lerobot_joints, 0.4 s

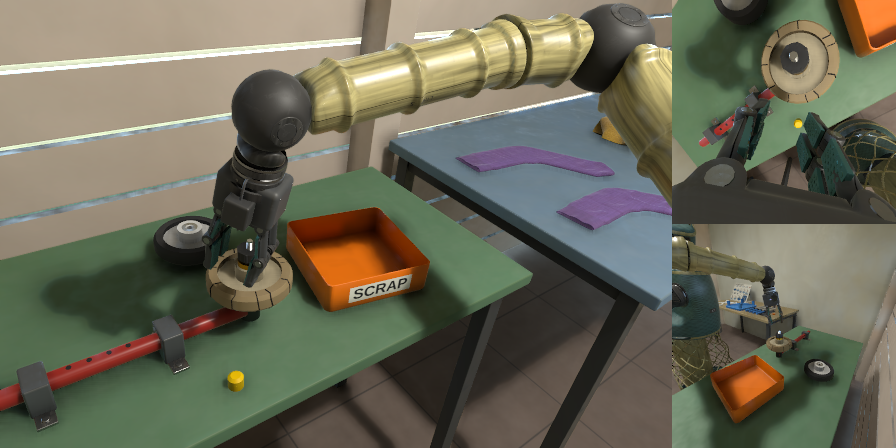R joints 121 41 67 109 100 75 137, 742 -127 200, 23 2 -97, -93 -30 -22, 48. Torso joints 577. Camera 347 275 628, 43 -72 -54, -82 -56 9
{"j1.pos": 121.1, "j2.pos": 40.6, "j3.pos": 67.0, "j4.pos": 108.8, "j5.pos": 99.9, "j6.pos": 74.5, "j7.pos": 136.8, "grip.pos": 43, "t1.pos": 577.0}

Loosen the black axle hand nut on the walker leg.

{"j1.pos": 120.3, "j2.pos": 40.4, "j3.pos": 64.2, "j4.pos": 97.8, "j5.pos": 109.7, "j6.pos": 80.7, "j7.pos": 158.7, "grip.pos": 46, "t1.pos": 577.4}
